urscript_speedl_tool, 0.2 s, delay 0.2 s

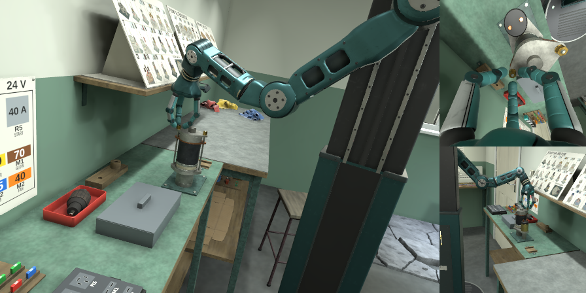R -90 243 929, -6 100 1, 32 3 -95, 23, tips 0 -20 152, 17 10 152, -17 10 152. Base. Camera 462, 6 31 95, 98 -18 0

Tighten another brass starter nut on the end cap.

speedl(in_tool([0.002, -0.004, 0.003, 0.02, 0.02, -0.23]), a=5)
rq_move(215)
set_thumb([0.000, 0.000, 0.000])
set_index([0.000, 0.000, 0.000])
set_middle([0.000, 0.000, 0.000])
set_base([0.000, 0.000, 0.00])
